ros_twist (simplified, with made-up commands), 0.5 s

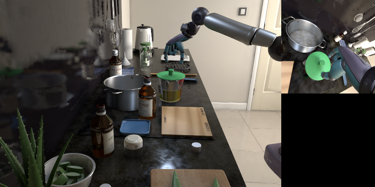R 473 -401 200, -1 0 -100, 68 -73 -1, 40, tips 15 9 124, 15 85 126, 6 43 74, -10 40 66, -21 39 60. Base. Camera 900 782 520, -20 -91 -37, -98 22 0

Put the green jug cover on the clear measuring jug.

twist: {linear: {x: -0.107, y: 0.093, z: 0.073}, angular: {x: 0.00, y: 0.00, z: 0.00}}
gripper: {position: 0.041}
thumb: {thumb_x: 0.000, thumb_y: 0.000, thumb_z: 0.000}
index: {index_x: 0.000, index_y: 0.000, index_z: 0.000}
middle: {middle_x: 0.000, middle_y: 0.000, middle_z: 0.000}
ring: {ring_x: 0.000, ring_y: 0.000, ring_z: 0.000}
little: {little_x: 0.000, little_y: 0.000, little_z: 0.000}
cmd_vel: {linear: {x: 0.000, y: 0.000}, angular: {z: 0.000}}
